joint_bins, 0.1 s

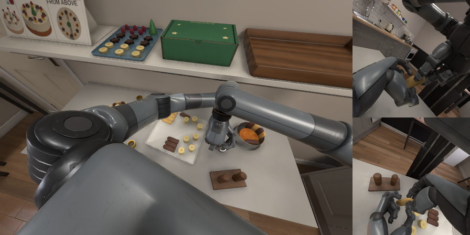R joints 71 38 -71 118 104 -97 -84, 367 -18 187, 21 -14 -97, -98 -3 -21, 8, tips 17 35 124, 25 59 125, 6 60 125, -13 40 64. L joints 54 17 -58 59 132 -107 -26, 371 -27 152, -94 20 -27, 24 97 -9, 19, tips 17 -22 107, 26 -71 109, 6 -44 75, -13 -40 66. Torso joints 736. Base. Head 30 56. Camera 112 36 659, 48 28 -83, 50 -87 0

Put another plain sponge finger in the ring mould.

128 130 129 131 129 129 133 0 128 128 128 128 128 128 128 128 128 128 128 128 129 127 129 124 127 126 126 49 128 128 128 128 128 128 128 128 128 128 128 128 128 128 128 128 128 128
